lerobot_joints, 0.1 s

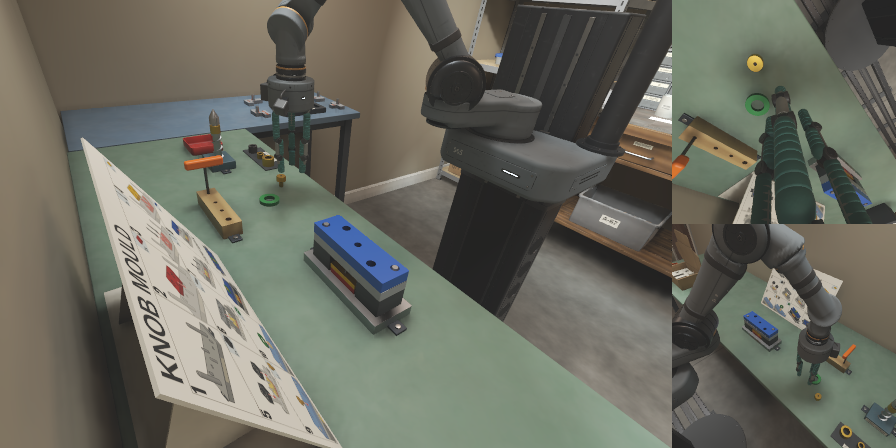R joints 15 31 28 114 -11 44 32, 442 -281 914, -1 1 -100, -100 0 1, 42. Torso joints 761. Base. Camera 833 408 1266, -52 -66 -55, -81 58 7
{"j1.pos": 15.4, "j2.pos": 30.8, "j3.pos": 28.5, "j4.pos": 114.4, "j5.pos": -11.1, "j6.pos": 44.0, "j7.pos": 32.1, "grip.pos": 33, "t1.pos": 761.1, "forward.pos": 0.0, "left.pos": 0.0, "turn_left.pos": 0.0}

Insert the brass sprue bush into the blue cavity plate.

{"j1.pos": 19.5, "j2.pos": 30.4, "j3.pos": 32.7, "j4.pos": 109.4, "j5.pos": -11.5, "j6.pos": 44.5, "j7.pos": 28.5, "grip.pos": 33, "t1.pos": 761.1, "forward.pos": 0.0, "left.pos": 0.0, "turn_left.pos": 0.0}
